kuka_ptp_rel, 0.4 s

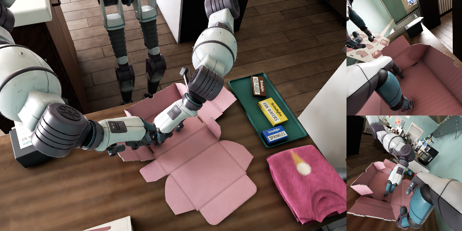R joints 70 43 -56 69 106 -76 -72, 762 -261 163, 1 12 -99, 7 99 12, 25, tips 24 27 133, 25 90 135, 8 55 93. L joints 52 9 -46 75 57 -70 -40, 697 -125 23, 1 0 -100, -20 98 -1, 47, tips 23 -11 153, 22 -104 155, 9 -54 93. Torso joints 550. Base. Camera 1097 -327 835, -48 26 -84, 42 91 4

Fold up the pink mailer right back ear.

R: PTP_REL {A1 0.39, A2 -8.98, A3 -2.29, A4 -16.56, A5 0.02, A6 -2.82, A7 -14.57}
L: PTP_REL {A1 -0.21, A2 -0.09, A3 -0.09, A4 -0.26, A5 0.00, A6 0.14, A7 -0.09}
L: GRIP(31.8)
SET_torso({t1 1.3})
